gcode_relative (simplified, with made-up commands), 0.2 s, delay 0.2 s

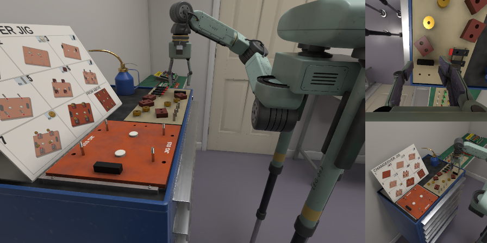R 545 -196 73, 0 0 -100, 100 7 0, 59. Base. Camera 448 582 260, 9 -90 -43, -99 -11 3

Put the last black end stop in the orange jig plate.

G91 G1 X-0.3 Y-0.3 Z-0.9 A0.0 B0.2 C-0.3 S59.2
